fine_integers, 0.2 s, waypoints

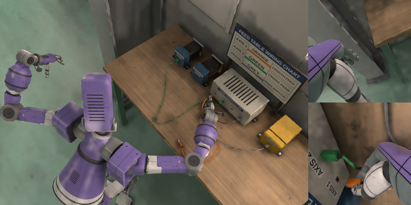R 729 -282 51, 85 52 0, 0 0 -100, 3, tips 15 34 124, 16 58 125, 7 45 63, -10 43 55. L 248 497 222, 0 0 -100, -100 0 0, 96, tips 15 12 123, 21 -106 124, 4 -106 125, -13 -107 122. Base. Camera -192 -575 1565, 39 31 -86, 61 -79 -1
72932,-28185,5050,-14226,7950,-7954,283,1481,3353,12405,1582,5792,12519,658,4480,6277,-990,4328,5538,24774,49679,22198,-22209,22210,6,9600,1501,1198,12309,2111,-10566,12423,396,-10619,12530,-1255,-10691,12154,0,0,0

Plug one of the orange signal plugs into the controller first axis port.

73046,-28349,5049,-14148,8068,-7817,0,1525,4154,12163,1684,4885,12213,654,4480,6265,-988,4332,5531,24782,49680,22195,-22207,22208,8,9600,1501,1196,12309,2112,-10563,12425,395,-10616,12531,-1257,-10692,12153,14,-7,0
